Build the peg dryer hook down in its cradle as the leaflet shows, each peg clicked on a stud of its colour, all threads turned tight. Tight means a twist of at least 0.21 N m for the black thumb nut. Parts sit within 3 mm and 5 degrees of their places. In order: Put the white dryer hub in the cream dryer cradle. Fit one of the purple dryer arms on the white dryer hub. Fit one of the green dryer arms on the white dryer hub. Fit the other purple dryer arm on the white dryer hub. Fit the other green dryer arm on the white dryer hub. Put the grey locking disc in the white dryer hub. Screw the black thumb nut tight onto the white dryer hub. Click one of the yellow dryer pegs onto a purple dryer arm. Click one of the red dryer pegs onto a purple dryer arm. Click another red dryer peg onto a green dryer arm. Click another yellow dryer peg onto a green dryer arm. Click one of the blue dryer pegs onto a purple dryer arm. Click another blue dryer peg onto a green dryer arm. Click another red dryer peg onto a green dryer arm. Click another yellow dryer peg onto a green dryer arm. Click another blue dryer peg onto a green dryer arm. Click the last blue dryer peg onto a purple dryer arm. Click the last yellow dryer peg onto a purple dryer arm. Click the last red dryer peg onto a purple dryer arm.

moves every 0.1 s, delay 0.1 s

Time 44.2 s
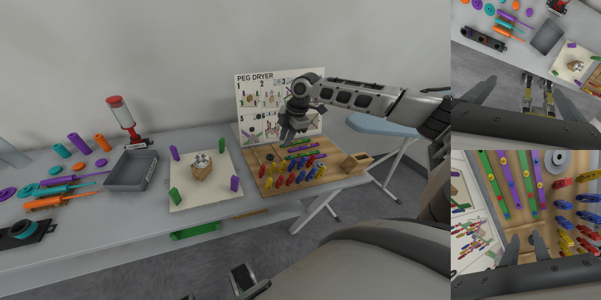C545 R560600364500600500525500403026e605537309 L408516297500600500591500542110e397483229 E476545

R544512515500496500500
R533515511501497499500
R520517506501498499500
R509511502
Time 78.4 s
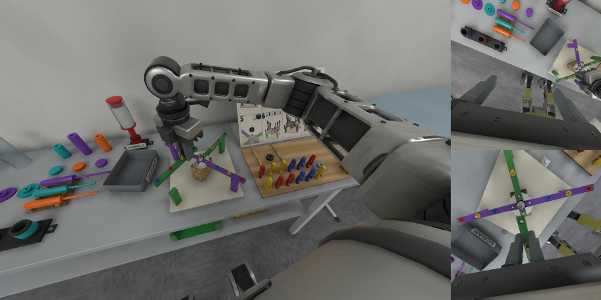C545 R472583325500600500586500450012e543538331 L408516297500600500591500542110e396483229 E476545

R501526500
R501516500
hold
hold
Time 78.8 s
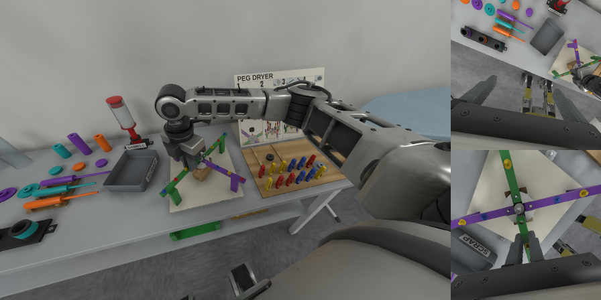C545 R473594325500600500586500450012e544543330 L408516297500600500591500542110e396483229 E476545

hold
R499502500
R499504500
R500505500e499499500
R500504500
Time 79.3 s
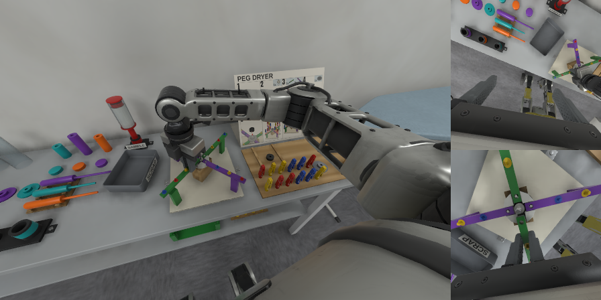C545 R472595325500600500586500450012e544544330 L408516297500600500591500542110e396483229 E476545

R500503500
R500504500
R500506500
R500506500
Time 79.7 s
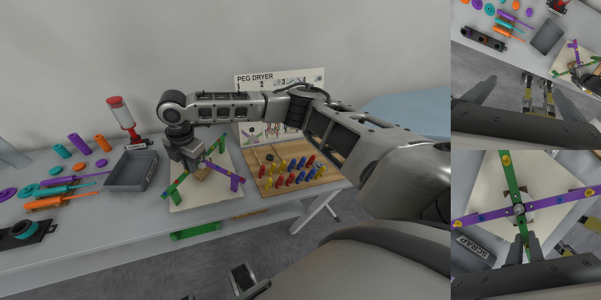C545 R472597325500600500586500450012e544544330 L408516297500600500591500542110e396483229 E476545

hold
R500501500
hold
hold
R500500500500500500511
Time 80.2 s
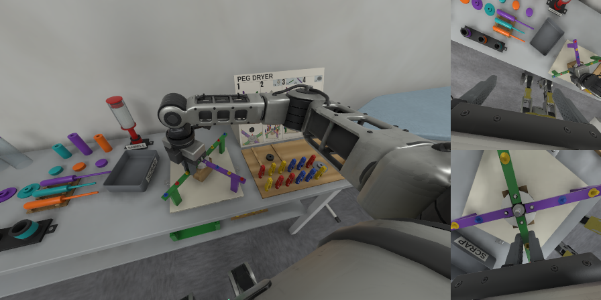C545 R472598325500600500586500450012e544545330 L408516297500600500591500542110e396483229 E476545

hold
hold
hold
R500498500
R500488500
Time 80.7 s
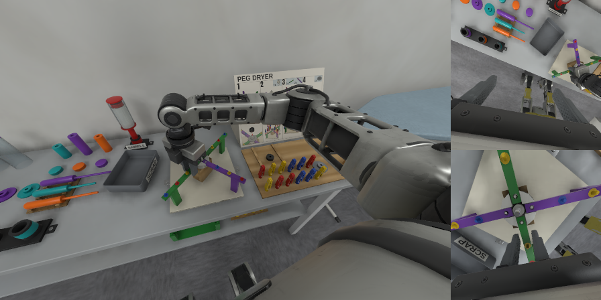C545 R472598325500600500586500450023e544545330 L408516297500600500591500542110e396483229 E476545

R502476500500500500516
R513470502
R526472504500499500500
R539483507500498500500
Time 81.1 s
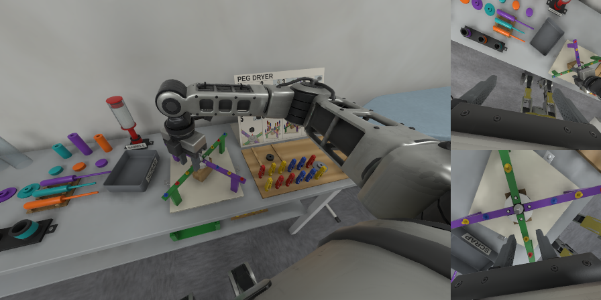C545 R474591325500600500586500450039e547541331 L408516297500600500591500542110e397483229 E476545

R548495508500497500500
R551501508500496500500
R551502508500496499500e551496489
R552502508499497499500
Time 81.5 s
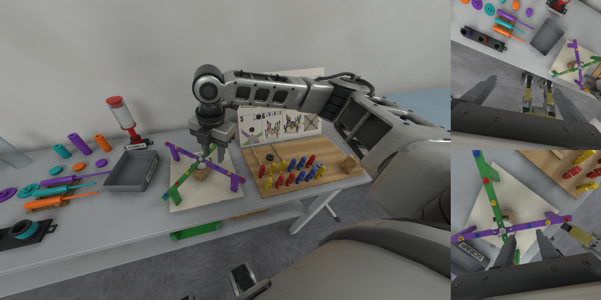C545 R494585329499600500589501454039e566539330 L408516297500600500591500542110e396483229 E476545

R552501509499497500500
R552502509500497500500
R551502508500497499500
R551501508500497499500
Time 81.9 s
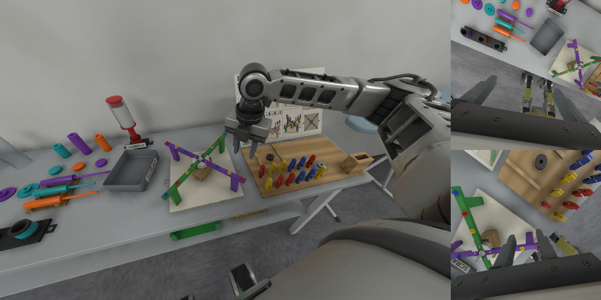C545 R518586333499600500591501458039e589537321 L408516297500600500591500542110e397483229 E476545

R552502509500497500500
R552502509500497500500
R552501508500497499500
R551501508500496499500
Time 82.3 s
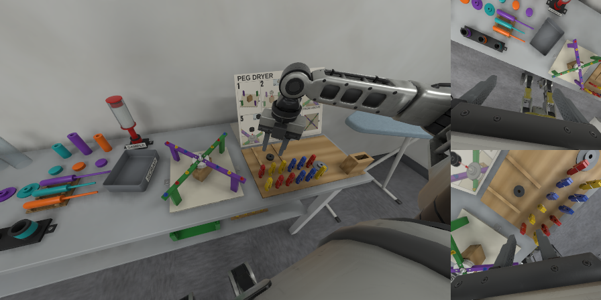C545 R538586337499600500592501462039e606535307 L408516297500600500591500542110e397483229 E476545

R551502509500496500500
R552502509500497500500
R552501509500497500500
R552501508500497500500
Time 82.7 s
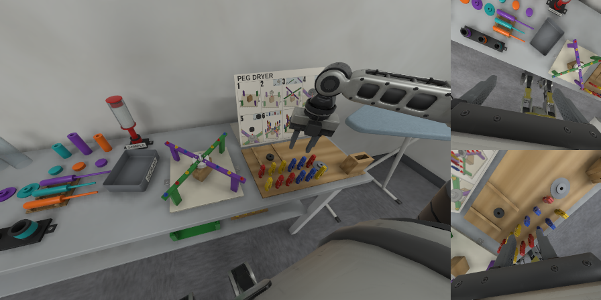C545 R564587341500600500594500467039e617531293 L408516297500600500591500542110e397483229 E476545

R551503508500497499500
R546510508500497499500
R540517507500497500500e505500489
R528525504
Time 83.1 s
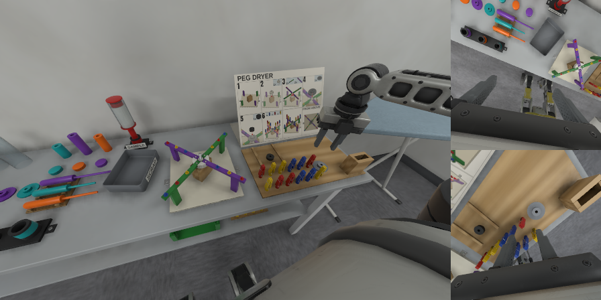C545 R586589345500600499596500472039e621528283 L408516297500600500591500542110e397483229 E476545

R515531502501499499500
R506531501
R501526501
R499515500
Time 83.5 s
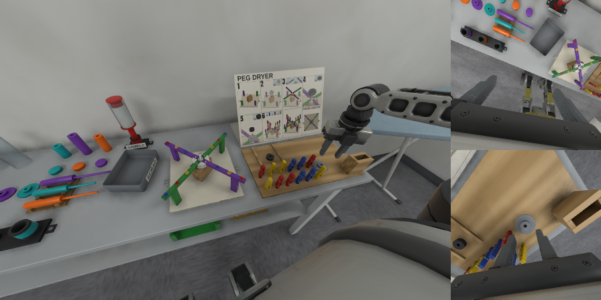C545 R594600347500600500596500474039e621528283 L408516297500600500591500542110e397483229 E476545

hold
hold
hold
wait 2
R500502501
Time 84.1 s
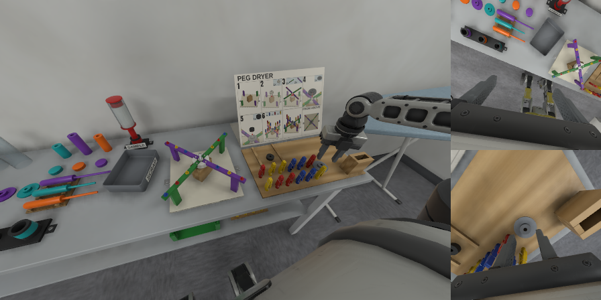C545 R594606347500600500596500474039e621529283 L408516297500600500591500542110e397483229 E476545

R499505501
R499514500
R500521500
R500521500
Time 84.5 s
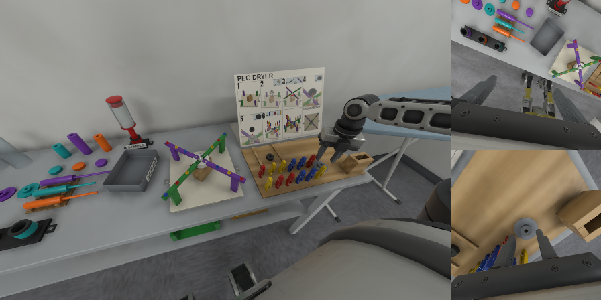C545 R594607347500600500596500474039e621529285 L408516297500600500591500542110e397483229 E476545

R500516500
R500509500
hold
R500500500
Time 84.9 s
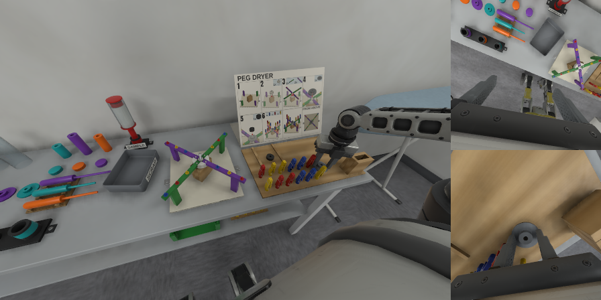C545 R594616347501600500596500473039e620530287 L408516297500600500591500542110e397483229 E476545

R500499500500500500460
hold
hold
R500500500
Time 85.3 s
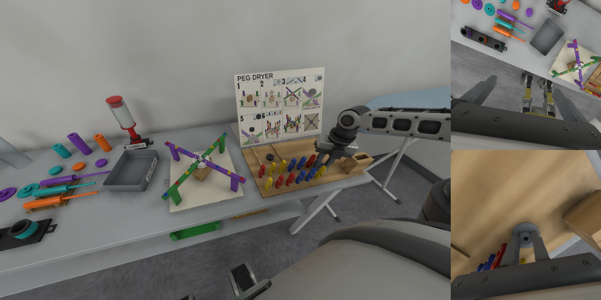C545 R594616347501600500596499473023e620530287 L408516297500600500591500542110e397483229 E476545

R500498500
R500486500
R500473500
R500463500
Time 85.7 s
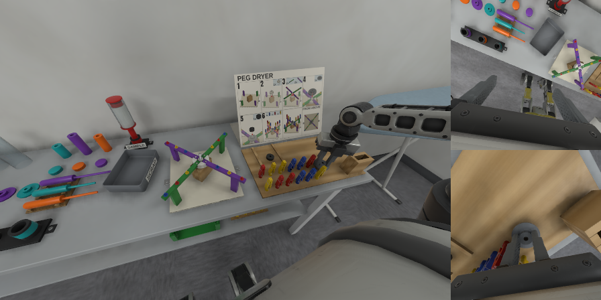C545 R594613347500600500596500474023e620530286 L408516297500600500591500542110e397483229 E476545

R498458500
R489459499
R477464498499499501500
R463477497499498500500
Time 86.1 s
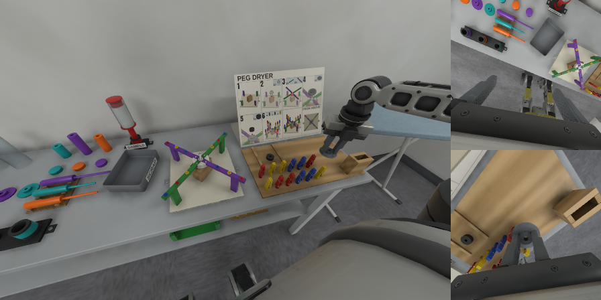C545 R590594347500600500596500474023e621528282 L408516297500600500591500542110e397483230 E476545

R451488497500498500500
R446494496500498500500
R446495496500497500500
R446495496500497500500
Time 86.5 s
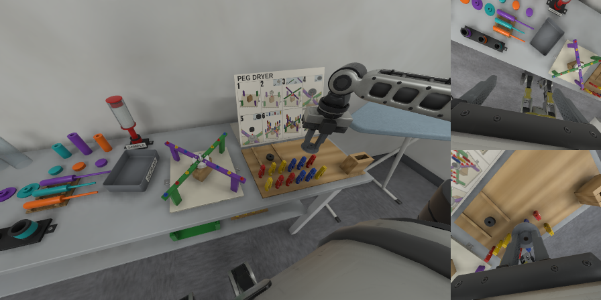C545 R569588345501600500597499477023e618530290 L408516297500600500591500542110e397483229 E476545

R446494496500498501500
R446494496500498501500e476505535
R446495496500497500500
R446494496500497500500
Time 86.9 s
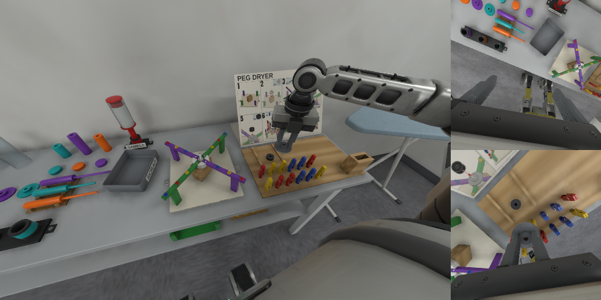C545 R545585343500600500598500481023e609534304 L408516297500600500591500542110e397483229 E476545

R446494496
R446494496500498501500
R446494496500497501500
R446494496500498500500
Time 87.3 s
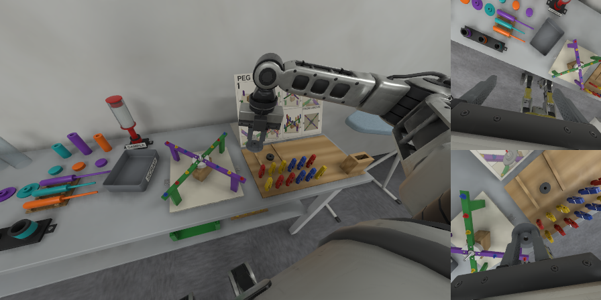C545 R521583340500600500599500485023e592536319 L408516297500600500591500542110e397483229 E476545

R446495496500498500500e453497522
R446495496500497500500
R447495496500497501500
R448496496500498501500
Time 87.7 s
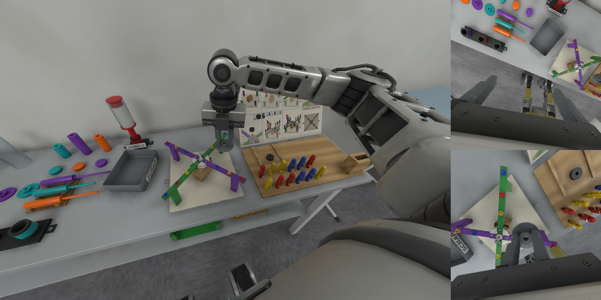C545 R497580338501600500599499488023e570536329 L408516297500600500591500542110e397483229 E476545

R452500496500498501500
R468512498
R487521500
R498516500
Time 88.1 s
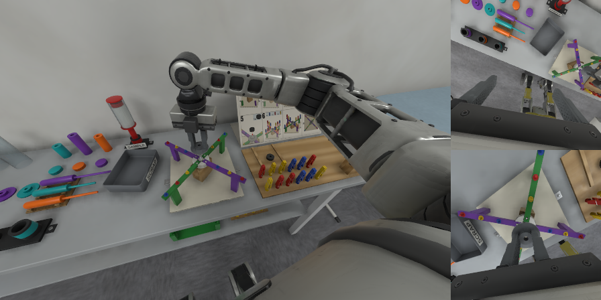C545 R480582337500600500600500491023e552536331 L408516297500600500591500542110e397483230 E476545

hold
hold
hold
R500503501
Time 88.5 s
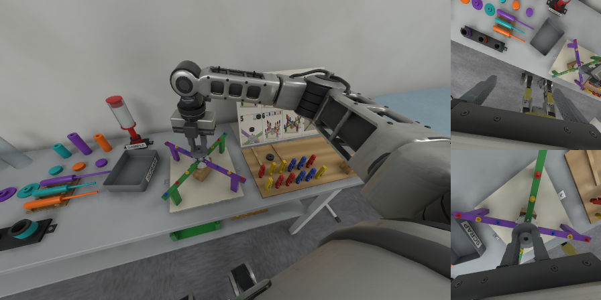C545 R479586336500600500600500490023e551538331 L408516297500600500591500542110e397483229 E476545

R500505501
R500505500
R500505500
R500508500
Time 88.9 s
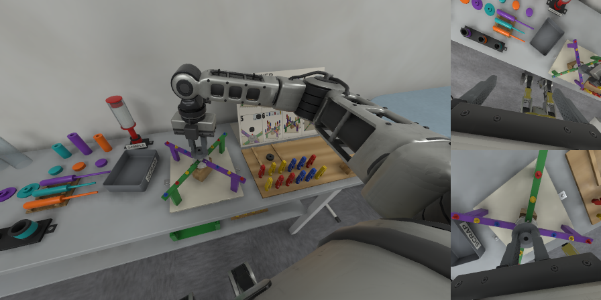C545 R479588337500600500600500491023e551539331 L408516297500600500591500542110e397483229 E476545

R501510500
R501511500
R500511500
R500510500
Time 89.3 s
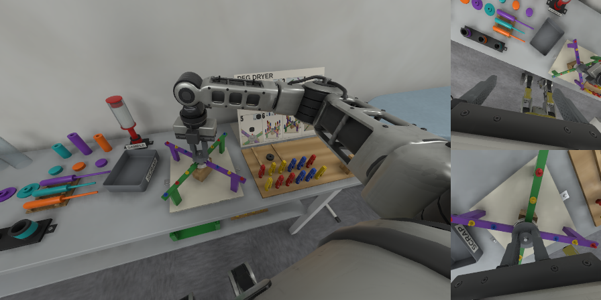C545 R480592337500600500600500490023e552541331 L408516297500600500591500542110e397483229 E476545

R500508500
R500504500
hold
hold
R500501500500500500513
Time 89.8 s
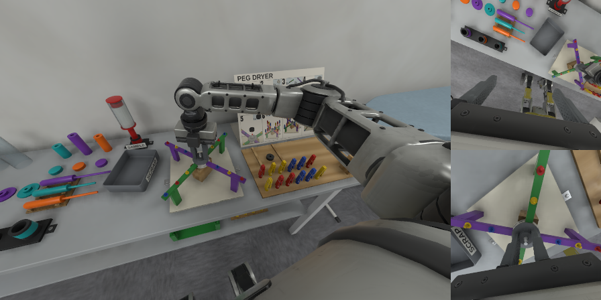C545 R479594337500600500600500490023e551543331 L408516297500600500591500542110e397483230 E476545

hold
hold
hold
R500493500
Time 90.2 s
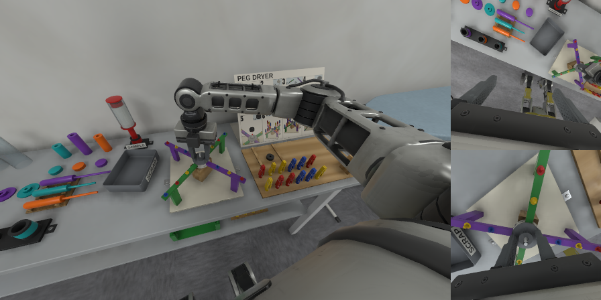C545 R479595337500600500600500490036e551543331 L408516297500600500591500542110e397483229 E476545

R500481500
R505474502500499500500
R515475504500497500500e514485501
R528486508500496500508
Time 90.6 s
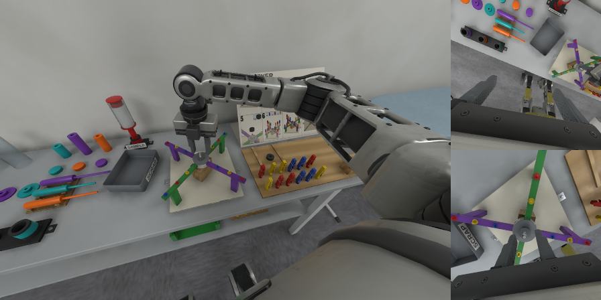C545 R480588337500600500600500491036e552540331 L408516297500600500591500542110e397483229 E476545

R540503512500494500500
R547516513500493500500
R549519514500493500500
R548519514500493499500
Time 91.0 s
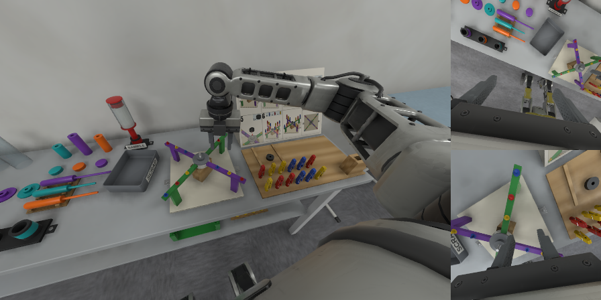C545 R496588342500600500600500500044e568539329 L408516297500600500591500542110e396483229 E476545

R548518514500493499500
R548518513500493500500
R548518513500493500500
R548518514500493500500
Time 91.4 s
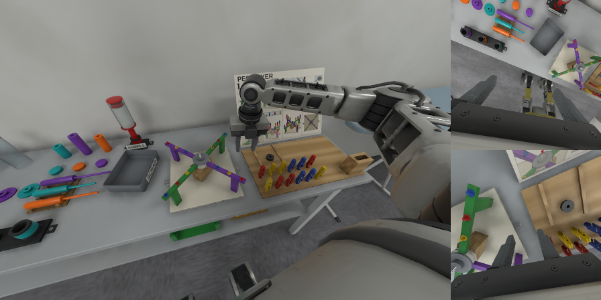C545 R521597349500600500599500512044e585541323 L408516297500600500591500542110e396483229 E476545

R548518514500493500500
R546517513500493500500
R540515511500494499500
R528511508500496499500
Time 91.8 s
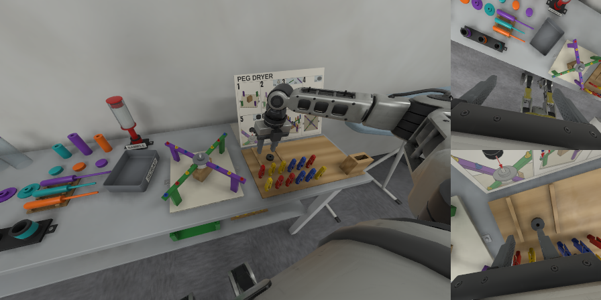C545 R539604355500600500598501521044e598541314 L408516297500600500591500542110e396483229 E476545

R512505503
hold
hold
hold
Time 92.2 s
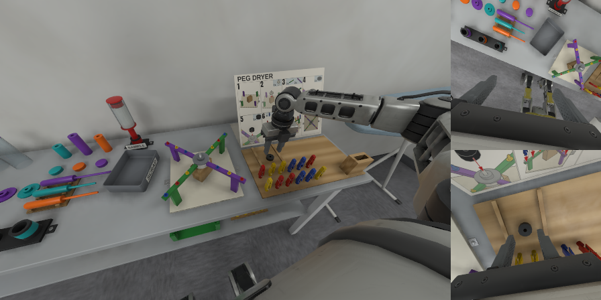C545 R546607357500600500597500525044e601541312 L408516297500600500591500542110e396483229 E476545

hold
hold
R499500500
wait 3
R500507501e500497501
